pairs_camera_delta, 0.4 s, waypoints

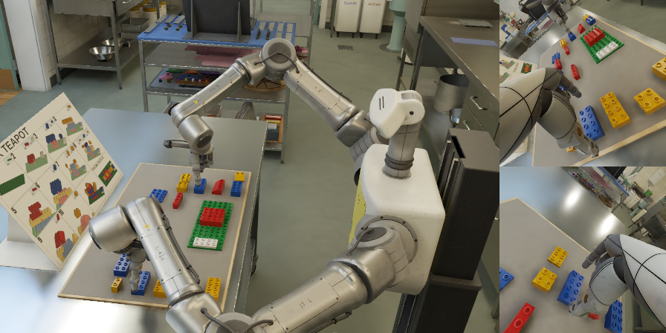R -163 27 1533, -3 87 50, 7 -50 86, 45, tips 12 9 134, 16 92 136, 7 47 80, -11 43 72. L -256 250 1144, -3 87 50, -8 50 -87, 63, tips 10 3 134, 16 -105 136, 7 -47 80, -11 -44 71. Base. Camera 1702, 3 -87 -50

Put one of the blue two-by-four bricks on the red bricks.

R: position x=+0 y=+0 z=+0 thumb thumb_x=+0 thumb_y=+0 thumb_z=+0 index index_x=+0 index_y=+0 index_z=+0 middle middle_x=+0 middle_y=+1 middle_z=+0 ring ring_x=+0 ring_y=+0 ring_z=+1 | L: position x=-1 y=+22 z=+13 grip=-13 thumb thumb_x=+1 thumb_y=-10 thumb_z=+0 index index_x=+0 index_y=+10 index_z=+0 middle middle_x=-1 middle_y=+0 middle_z=+0 ring ring_x=+0 ring_y=+0 ring_z=+0 | base forward=+0 left=+0 turn_left=+0.0
